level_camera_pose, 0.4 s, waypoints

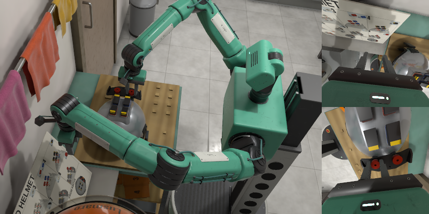R -22 1097 1026, 1 100 -1, -99 1 17, 25. L -215 1038 689, 1 100 0, 11 0 99, 45. Base. Camera 1350, 7 75 65, 100 -10 0
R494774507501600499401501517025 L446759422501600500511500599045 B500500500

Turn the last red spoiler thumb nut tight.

R494774507501600499401501517036
